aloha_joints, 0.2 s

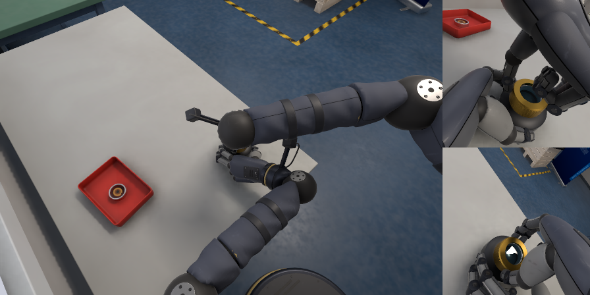R joints 98 8 -104 73 70 -99 121, 624 -69 909, 1 0 -100, 54 -84 0, 54, tips 15 13 125, 24 82 126, 6 82 125, -10 43 57, -22 41 52. L joints 69 5 -90 91 7 -97 162, 615 -65 872, 70 -41 -59, -50 -87 0, 78, tips 15 -1 124, 24 -95 125, 7 -94 126, -10 -43 56, -22 -42 51. Torso joints 611. Camera 376 189 1458, 40 -32 -86, -59 -81 3
[1.197, 0.094, -1.569, 1.585, 0.127, -1.689, 2.825, 0.81, 0.015, -0.001, 0.124, 0.024, -0.095, 0.125, 0.007, -0.094, 0.126, -0.010, -0.043, 0.056, -0.022, -0.042, 0.051, 1.716, 0.140, -1.823, 1.273, 1.221, -1.730, 2.108, 0.56, 0.015, 0.013, 0.125, 0.024, 0.082, 0.126, 0.006, 0.082, 0.125, -0.010, 0.043, 0.057, -0.022, 0.041, 0.052, 0.611]

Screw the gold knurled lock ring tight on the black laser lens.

[1.197, 0.090, -1.572, 1.579, 0.125, -1.690, 2.825, 0.66, 0.016, -0.047, 0.117, 0.023, -0.070, 0.124, 0.005, -0.072, 0.123, -0.011, -0.042, 0.056, -0.021, -0.041, 0.051, 1.729, 0.217, -1.826, 1.394, 1.159, -1.620, 1.963, 0.60, 0.015, 0.010, 0.125, 0.024, 0.085, 0.126, 0.006, 0.085, 0.125, -0.010, 0.042, 0.058, -0.022, 0.042, 0.053, 0.611]
